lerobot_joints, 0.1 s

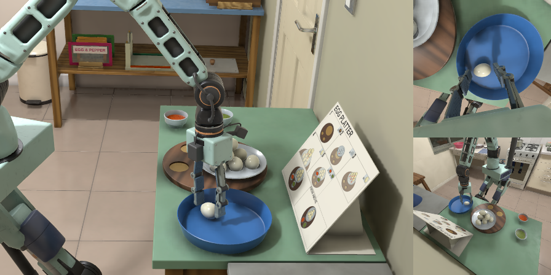R joints -22 37 -6 105 -1 35 -38, 511 137 44, 7 -5 -100, 83 -56 8, 62. Torso joints 261. Camera 764 -946 819, -21 85 -48, 96 26 5
{"j1.pos": -22.4, "j2.pos": 37.3, "j3.pos": -5.7, "j4.pos": 105.0, "j5.pos": -0.6, "j6.pos": 35.0, "j7.pos": -37.5, "grip.pos": 45, "t1.pos": 261.3}

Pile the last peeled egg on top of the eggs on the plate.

{"j1.pos": -22.2, "j2.pos": 38.0, "j3.pos": -5.6, "j4.pos": 105.1, "j5.pos": -0.6, "j6.pos": 34.2, "j7.pos": -37.6, "grip.pos": 45, "t1.pos": 261.3}
